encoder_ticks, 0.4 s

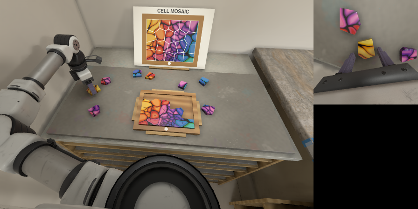R joints -81 92 89 82 88 92 45, 694 374 46, 0 0 -100, -73 -69 0, 66. Torso joints 624. Base. Head 5 53. Camera 244 7 547, 60 5 -80, 9 -100 0
1131,3095,3057,2981,3048,3089,2561,66,624,0,0,2048,2108,2652

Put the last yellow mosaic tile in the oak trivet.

1131,3090,3062,2982,3052,3084,2561,47,624,0,0,2048,2106,2651
